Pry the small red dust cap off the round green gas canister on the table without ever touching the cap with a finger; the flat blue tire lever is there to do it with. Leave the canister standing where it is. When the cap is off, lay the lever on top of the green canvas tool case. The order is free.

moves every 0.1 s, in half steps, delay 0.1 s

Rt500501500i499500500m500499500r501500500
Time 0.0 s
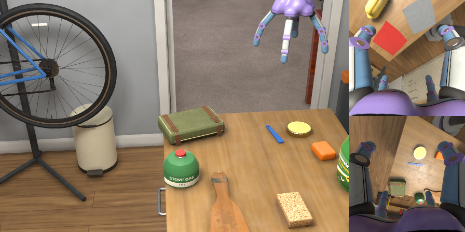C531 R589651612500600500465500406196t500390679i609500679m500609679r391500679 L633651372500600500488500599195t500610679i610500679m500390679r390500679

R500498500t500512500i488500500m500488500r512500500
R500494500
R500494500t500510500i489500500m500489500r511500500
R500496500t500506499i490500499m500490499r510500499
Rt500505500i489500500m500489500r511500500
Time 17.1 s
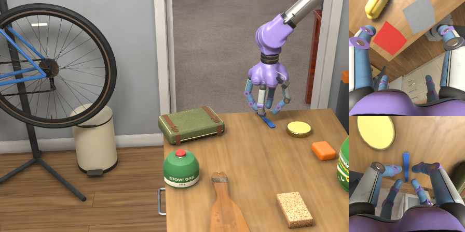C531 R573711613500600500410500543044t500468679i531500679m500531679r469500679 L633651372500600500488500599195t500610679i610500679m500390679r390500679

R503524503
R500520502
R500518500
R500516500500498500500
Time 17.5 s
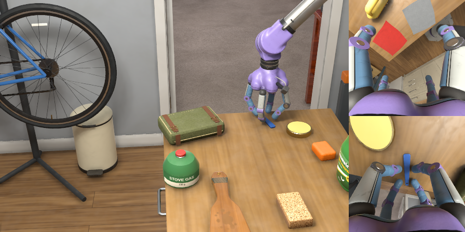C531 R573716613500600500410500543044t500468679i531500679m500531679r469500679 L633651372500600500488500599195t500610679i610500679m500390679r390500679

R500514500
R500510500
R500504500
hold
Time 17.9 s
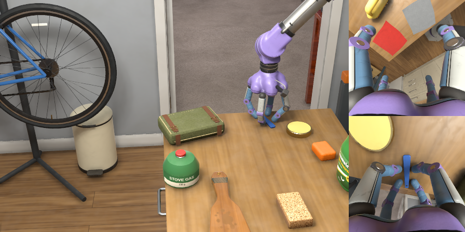C531 R573718613500600500409500542044t500468679i531500679m500531679r469500679 L633651371500600500488500599195t500610679i610500679m500390679r390500679

hold
Rt500505500i496500500m500496500r505500500
hold
Ri495500500m500495500
Rt500505500i495500500m500495500r505500500
Ri495500500m500495500r505500500
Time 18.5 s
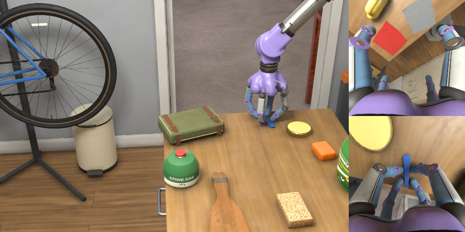C531 R573718613500600500409500542035t500473679i527500679m500527679r473500679 L633651371500600500488500599195t500610679i610500679m500390679r390500679

Rt500505500i495500500m500495500r505500500
Rt500501500i499500500m500499500r501500500
Rt500504497i493500496m500493496r507500496
Rt500505497i492500496r508500496
Rt500506497i492500496m500492496
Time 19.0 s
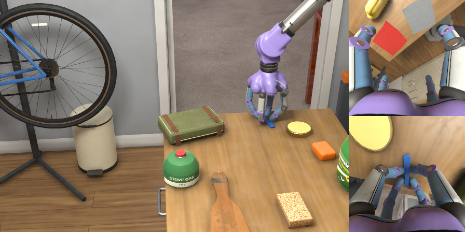C531 R573718613500600500409500542029t500476679i525500679m500524679r476500679 L633651371500600500488500599195t500610679i610500679m500390679r390500679

Rm499494498r506501498
Ri493499497
Ri494498498
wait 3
R502488500
R502470500i494497497m498495497r506502497
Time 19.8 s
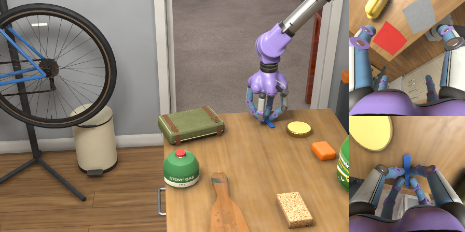C531 R573718613500600500409500542025t500478678i522501678m501522678r478499678 L633651371500600500488500599195t500610679i610500679m500390679r390500679

R504458501i495500497m499495497r506501497
R506452501t500503499i494500497m499494497r507501497
R508444500t500504499i493500497m499493497r508501496
R510438500500502500500t500505498i492499496m498492496r509502495
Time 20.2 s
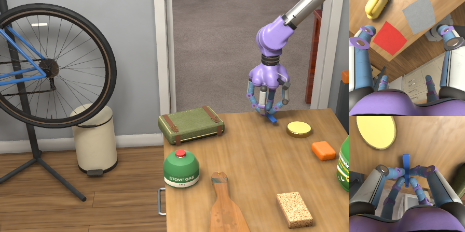C531 R574710613500600500409500542021t500480677i520501677m502520677r480498678 L633651372500600500488500599195t500610679i610500679m500390679r390500679

R513444501t500505497i492498496m498491496r509502495
R509458502t500506497i491498495m498491495r510503495
R504478501t500506497i490497495m497490495r511503495
Rt500507496i489497494m497489494r512504494
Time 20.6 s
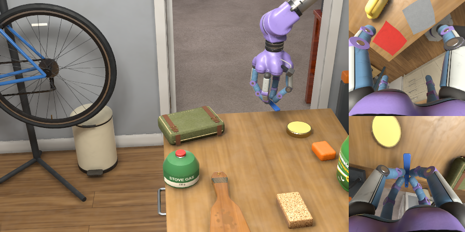C531 R576699613499600500410499543018t500481677i519503677m503518676r481496677 L633651372500600500488500599195t500610679i610500679m500390679r390500679

Ri488496494m497489494r513504493
Rt500508496m496489494
Ri489496494
hold
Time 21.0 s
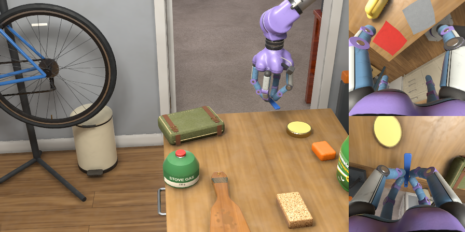C531 R576698613500600500410500543016t500482677i518504676m504517676r482494677 L633651372500600500488500599195t500610679i610500679m500390679r390500679

R500498502r512506493
R501496504m497489494
R502494508
R501494512498500502500
